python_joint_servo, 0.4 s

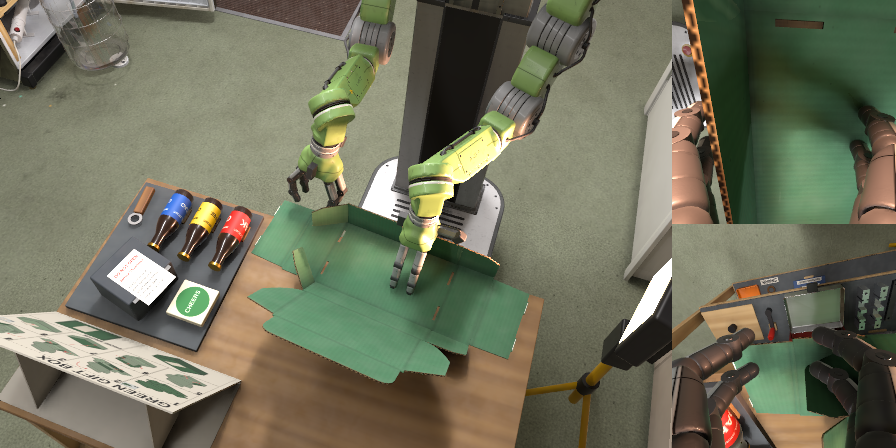R joints -3 -28 47 90 131 123 58, 434 -209 795, 18 -11 -98, 17 98 -8, 51, tips 19 -33 146, 18 33 147, -18 33 146, -18 -33 147. L joints -21 3 26 77 45 -129 -117, 491 44 770, 6 0 -100, 100 -7 6, 126, tips 18 74 146, 18 -74 146, -18 -75 147, -18 75 146. Torso joints 684. Base. Camera 1184 131 1910, -52 -20 -83, -35 94 -1
right.servo_j([-0.051, -0.490, 0.818, 1.577, 2.284, 2.139, 1.016])
right.gripper.move(0.051)
right.move_thumb(0.019, -0.033, 0.146)
right.move_index(0.018, 0.033, 0.147)
right.move_middle(-0.018, 0.033, 0.146)
right.move_ring(-0.018, -0.033, 0.147)
left.servo_j([-0.366, 0.057, 0.450, 1.336, 0.787, -2.245, -2.040])
left.gripper.move(0.126)
left.move_thumb(0.018, 0.074, 0.146)
left.move_index(0.018, -0.074, 0.146)
left.move_middle(-0.018, -0.075, 0.147)
left.move_ring(-0.018, 0.075, 0.146)
torso.move(0.684)
base.move(0.000, 0.000, 0.000)

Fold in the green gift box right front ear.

right.servo_j([0.012, -0.166, 0.813, 1.231, 2.410, 2.313, 0.820])
right.gripper.move(0.050)
right.move_index(0.018, 0.034, 0.146)
left.servo_j([-0.361, 0.090, 0.435, 1.278, 0.814, -2.265, -2.038])
left.gripper.move(0.117)
left.move_thumb(0.017, 0.067, 0.149)
left.move_index(0.018, -0.073, 0.146)
left.move_middle(-0.018, -0.074, 0.146)
left.move_ring(-0.018, 0.064, 0.150)
